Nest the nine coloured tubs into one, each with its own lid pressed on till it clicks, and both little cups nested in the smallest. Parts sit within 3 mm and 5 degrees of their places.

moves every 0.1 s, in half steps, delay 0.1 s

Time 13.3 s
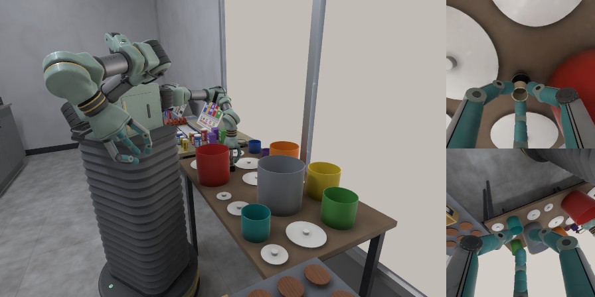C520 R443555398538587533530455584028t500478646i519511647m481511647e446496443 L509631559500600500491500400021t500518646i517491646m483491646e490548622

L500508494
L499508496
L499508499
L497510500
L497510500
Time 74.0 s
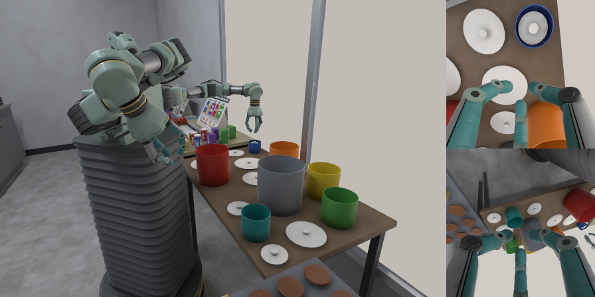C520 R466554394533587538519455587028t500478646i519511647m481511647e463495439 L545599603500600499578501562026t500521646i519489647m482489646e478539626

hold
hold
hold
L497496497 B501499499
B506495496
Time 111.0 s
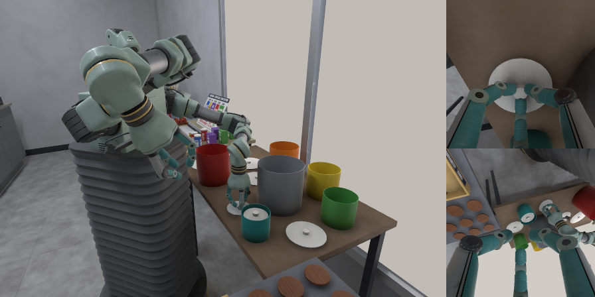C520 R475555375533586538518455587028t500478646i519511647m481511647e471495420 L513640464500600500578500563014t500515645i514492646m487493646e517573534

hold
hold
L499498499
hold
hold
hold
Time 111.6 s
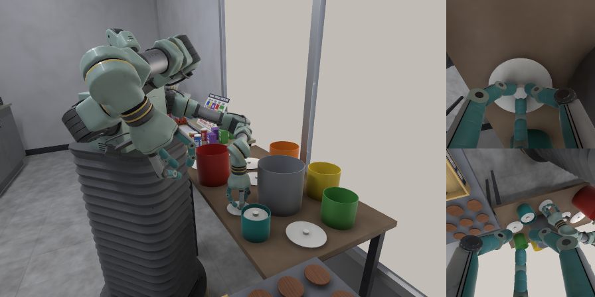C520 R475555375533586538518455587028t500478646i519511647m481511647e471495420 L513640464500600500578500563014t500515646i514492646m487493646e517573534

L497472503
L495444507
L492406518
L488384531
L484370539
L481364542t500480489i475515482m526514482
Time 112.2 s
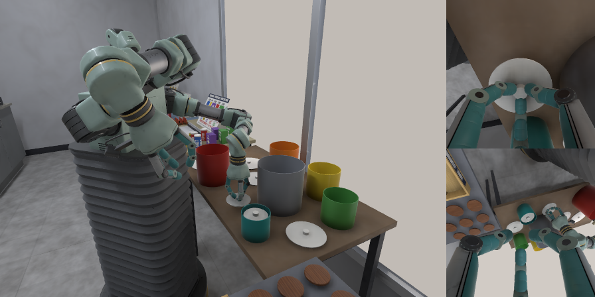C520 R475555375533586538518455587028t500478646i519511647m481511647e471495420 L512625467500600499578500563014t500515646i514492646m487493646e520563538

L480364543t500478487i472516479m529516479
L481364542t500476485i469518476m531517476
L482374539
L483386535
L486412526
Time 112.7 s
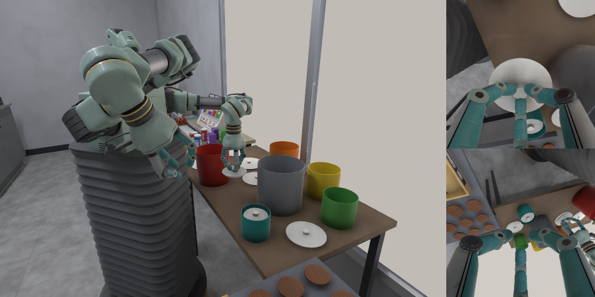C520 R475554375533586538518455587028t500478646i519511647m481511647e471495420 L509597475500600499578500563014t500515645i513492646m487493646e522545544

L491438519
L494466511t500481489i475515482m525514482
Lt500483491i478513485m522512485
hold
L497496500
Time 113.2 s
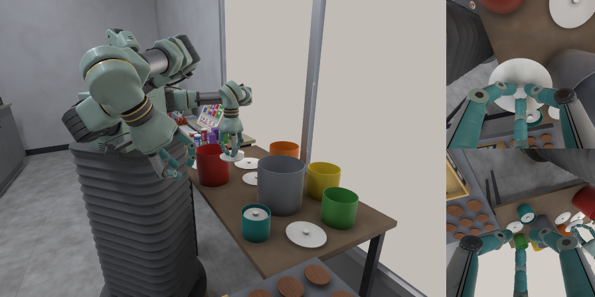C520 R475554375533586538518455587028t500478646i519511647m481511647e471495420 L508587478500600500578500563014t500515645i514492646m487493646e522540546

hold
hold
hold
B501499500
B505495498
B514488494
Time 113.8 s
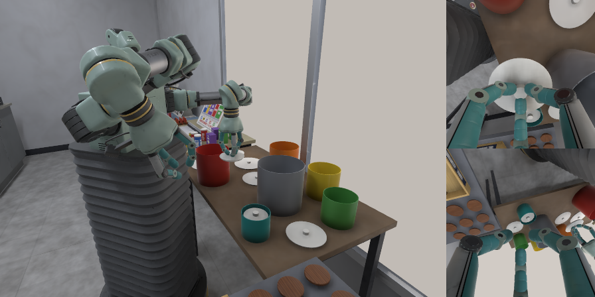C520 R475554375533587538519455587028t500478646i519511647m481511647e471495419 L508587478500600499578500563014t500515646i514492646m487493646e522540545

B524479489
L503500489503500500500 B534470485
B541463482
B546459480
B549457479
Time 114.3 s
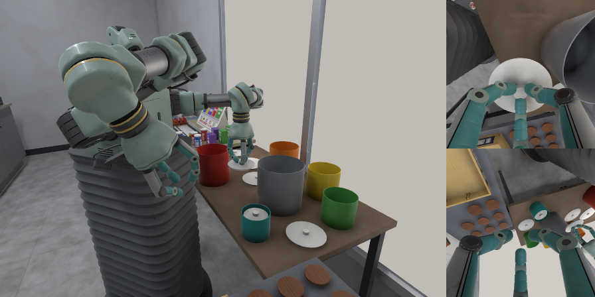C520 R480555348535587536523455586028t500478646i519511647m481511647e478496394 L518587450500600501581500558014t500515646i514492646m487493646e536540516

B549457479
B546459481
B540463483
B533469485
B525478488
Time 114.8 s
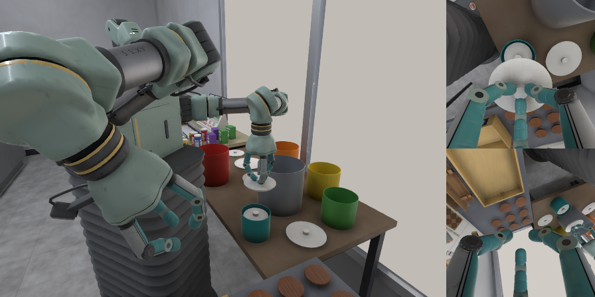C520 R483555316537586534529454584028t500478646i519511647m481511647e485495363 L529587415500600501585500553014t500515646i514492646m487493646e551540481

B515487493
hold
hold
hold
hold
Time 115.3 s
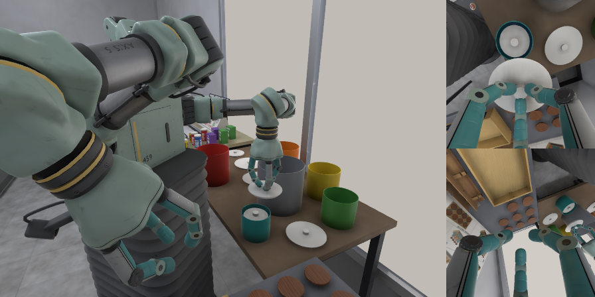C520 R483554313538587533530455584028t500478646i519511647m481511647e486495358 L530587411500600500585500552014t500515646i514492646m487493646e553540475

hold
hold
hold
hold
hold
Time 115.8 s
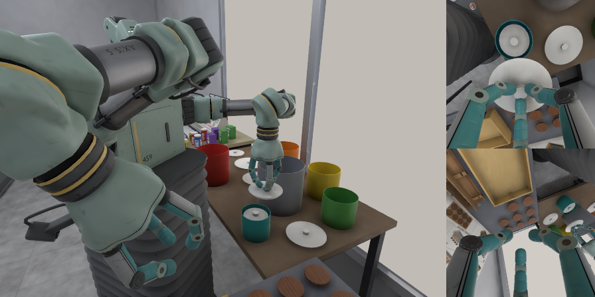C520 R484555311538586533530455584028t500478646i519511647m481511647e486495357 L530587409500600501585500552014t500515646i514492646m487493646e553540474

hold
hold
hold
L497512506500508500500
L494526511500518500500
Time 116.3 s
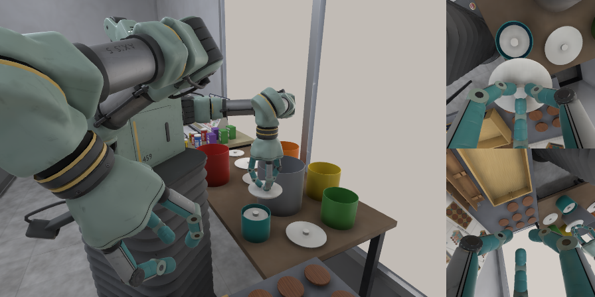C520 R484555312538586533530455584028t500478646i519511647m481511647e486495357 L530587410500600500586500551014t500515646i514492646m487493646e553540475

L492546521500532500500
L491560525499542499500
L489570529499546499500
L489570529499548499500
L489566526500546500500
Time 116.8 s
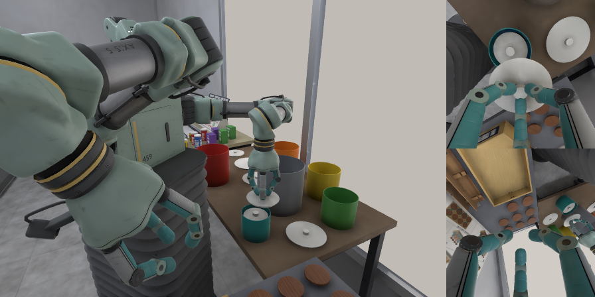C520 R483554312538587533530455584028t500478646i519511647m481511647e486495357 L529600415501600500597500525014t500515646i514492646m487493646e553546480

L491560525500542500500
L491546519500532500500
L494532514500522500500
L495516507500512500500
hold
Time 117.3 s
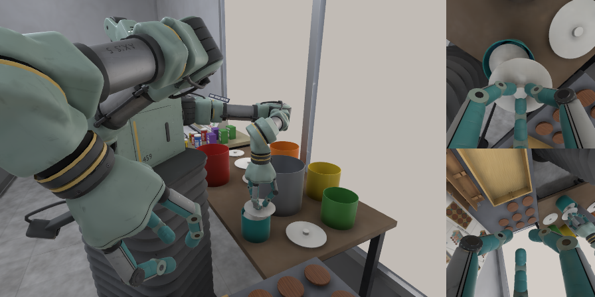C520 R484554312538587533530455584028t500478646i519511647m481511647e486495357 L528610419500600500600500503014t500515646i514492646m487493646e552551484

hold
hold
L494510520
L489520535
L487526545
L487522539499500499500
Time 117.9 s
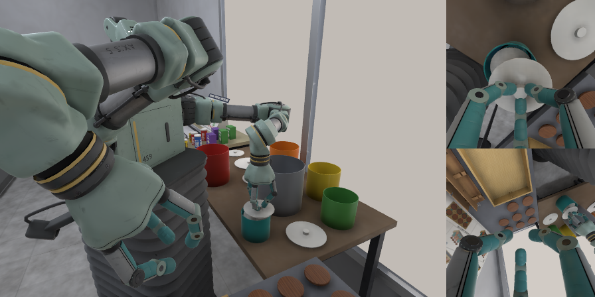C520 R484555312538586533530455584028t500478646i519511647m481511647e486495357 L527612422500600500600500502014t500515646i514492646m487493646e551553488

L491514525
hold
hold
hold
hold
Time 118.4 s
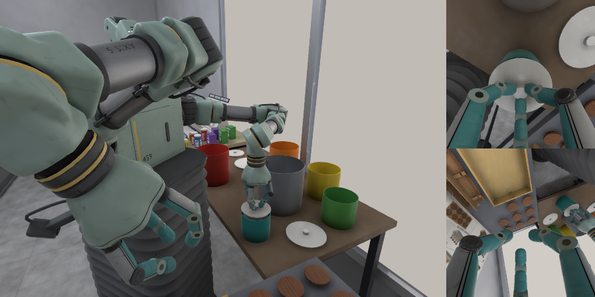C520 R484554312538587533530455584028t500478646i519511647m481511647e486495357 L526615426501600499600499502014t500515646i514492646m487493646e551554491

hold
L499500501
L497504500
L497510500
L497514500
L499514501
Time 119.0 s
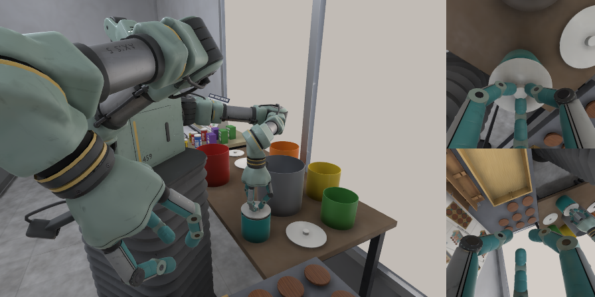C520 R484554312538587533530455584028t500478646i519511647m481511647e486495357 L525617426501600500600499502014t500515646i514492646m487493646e550555491

L499514501
L499514501
L497514500
L497518500t501480488i474515482m525513483
L497522500501500501500t501477486i472516479m527515480
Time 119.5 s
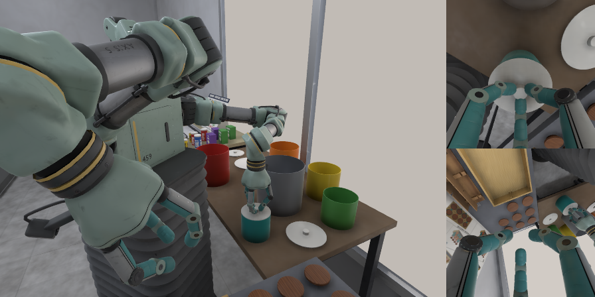C520 R483554312538586533530455584028t500478646i519511647m481511647e486495357 L526618426501600499600499502014t500515646i514492645m488493646e550556491

L499520501t500476485i469517476m531518475
hold
hold
L497506503
L497490503
L499474501
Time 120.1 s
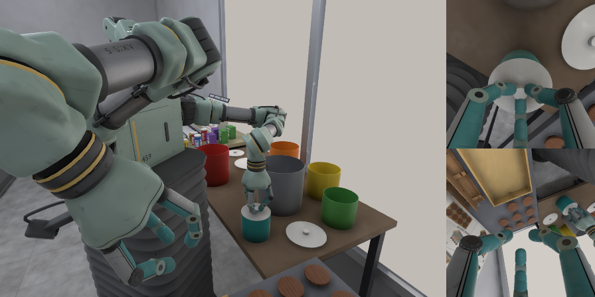C520 R483555312538587533530455584028t500478646i519511647m481511647e486496357 L526618426501600500600499502013t500515645i514492645m488493645e550556491

L500456503
L504444502t500479488i472516480m528516479
L510440505501502499500t500483492i478513486m523513485
L517440503t500483491
L523440504500502500500t500480489i474515482m526514482
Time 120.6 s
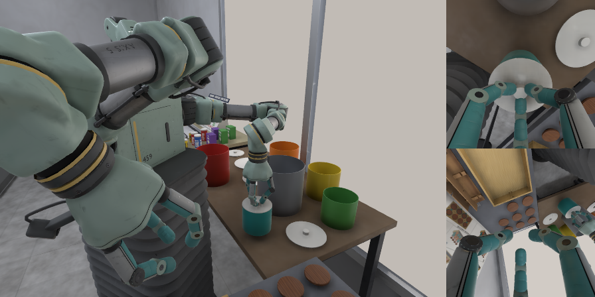C520 R483554312538586533530455584028t500478646i519511647m481511647e486495357 L527609426501600500600499502014t500515646i514492646m487493646e551550492

L525442504t500478486i471516479m528516478
L527442505500502500500t500475485i469517476m531517475
L527440505
L525440507t500476485
L527440505500502500500
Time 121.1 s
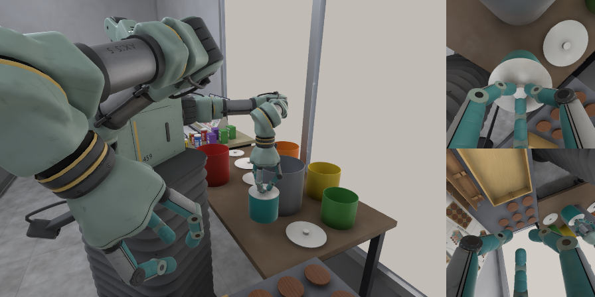C520 R484554312538587533530455584028t500478646i519511647m481511647e486495357 L533597428500600500600500501014t500515645i514492645m488493646e551542495

L527440505
L527440505
L527438505
L527438505500502500500
L527438505
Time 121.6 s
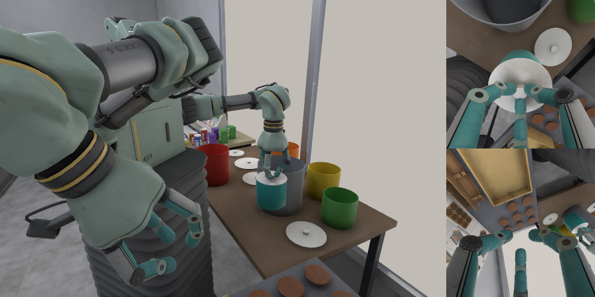C520 R484554312538587533530455584028t500478646i519511647m481511647e486495357 L540585429500600500600500500014t500515645i514492645m488493646e550534497

L527438505
L528438507501502499500
L532436505
L541438509
L556448511500502500500
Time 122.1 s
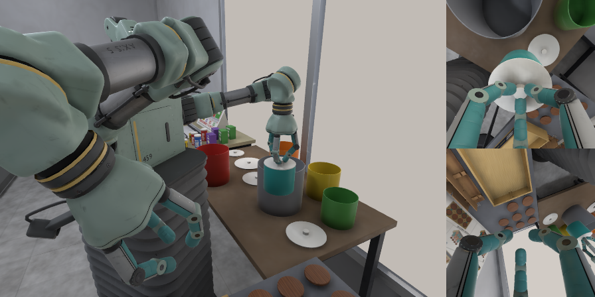C520 R484554312538587533530455584028t500478646i519511647m481511647e486495357 L547572430500600500600500498014t500515645i514492646m488493646e548525499

L574460515
L598476521499504499500
L614488523
L619496526500504497500
L615504524
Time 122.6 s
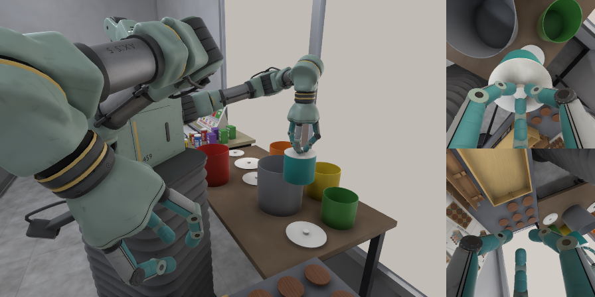C520 R484554312538587533530455584028t500478646i519511647m481511647e486495357 L567568434500600500600500496014t500515645i514492646m488493646e547521500

L608520522501504499500
L603540519
L600558519501504499500
L603566519500504497500
L597566519
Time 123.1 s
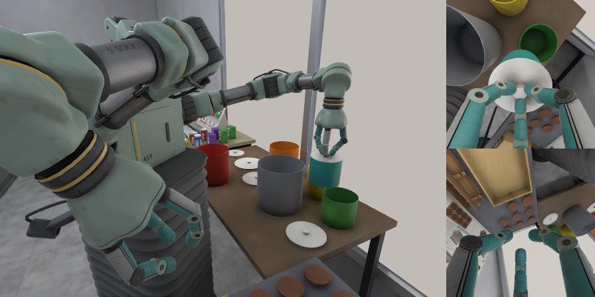C520 R484554312538587533530455584028t500478646i519511647m481511647e486495357 L590577439500600500600500493014t500515645i514492646m488493646e549525496

L587560517
L567546514500502497500
L544530509
L523514504
hold
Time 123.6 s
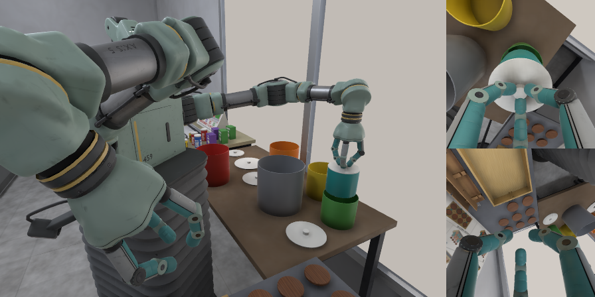C520 R484554312538587533530455584028t500478646i519511647m481511647e486495357 L604587441500600500600500492014t500515645i514492646m488493646e551530489

hold
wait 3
L496496498
L493496498
hold
hold
